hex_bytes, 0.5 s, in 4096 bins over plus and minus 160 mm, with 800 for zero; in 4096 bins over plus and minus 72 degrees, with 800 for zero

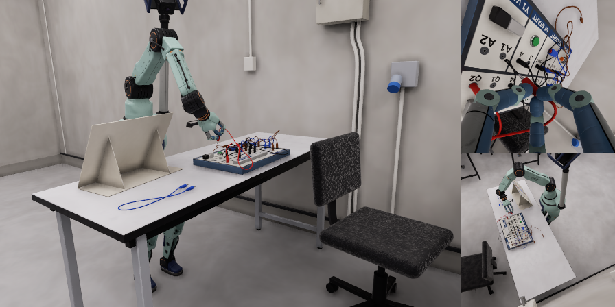R -66 263 1510, 34 65 68, 45 -75 49, 5, tips 0 -17 146, 7 2 143, -7 2 142. Base. Camera 1174, -1 23 97, 100 3 0

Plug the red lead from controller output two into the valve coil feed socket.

7E4630A7B7967C1760FFF800800800800800800800800800800800800
